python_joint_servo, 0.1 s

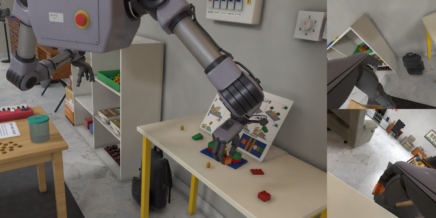R joints -24 49 109 73 -104 -131, 185 -438 130, 0 0 -100, -83 56 0, 25, tips 15 24 124, 22 64 125, 5 64 125, -12 43 56, -28 41 51. L joints 1 25 109 21 -71 9, 487 386 218, 0 0 -100, -100 0 0, 96, tips 15 12 123, 26 -105 124, 5 -106 125, -16 -106 122, -40 -102 103. Torso joints 547. Base. Camera -769 -575 647, 87 35 -34, 39 -92 5
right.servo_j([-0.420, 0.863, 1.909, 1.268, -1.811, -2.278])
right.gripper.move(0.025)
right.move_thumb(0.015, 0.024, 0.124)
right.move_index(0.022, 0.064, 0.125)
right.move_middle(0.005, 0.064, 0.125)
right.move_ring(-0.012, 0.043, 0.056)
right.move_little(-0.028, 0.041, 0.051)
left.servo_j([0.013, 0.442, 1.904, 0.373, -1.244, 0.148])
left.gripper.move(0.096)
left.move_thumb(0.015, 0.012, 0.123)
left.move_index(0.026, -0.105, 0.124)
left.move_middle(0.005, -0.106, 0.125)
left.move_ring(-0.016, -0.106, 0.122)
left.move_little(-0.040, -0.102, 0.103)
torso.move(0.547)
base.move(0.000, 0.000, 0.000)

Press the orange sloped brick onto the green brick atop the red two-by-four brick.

right.servo_j([-0.385, 0.891, 1.865, 1.384, -1.704, -2.091])
right.gripper.move(0.010)
right.move_thumb(0.020, 0.060, 0.110)
right.move_index(0.020, 0.045, 0.118)
right.move_middle(0.005, 0.048, 0.118)
right.move_ring(-0.012, 0.042, 0.056)
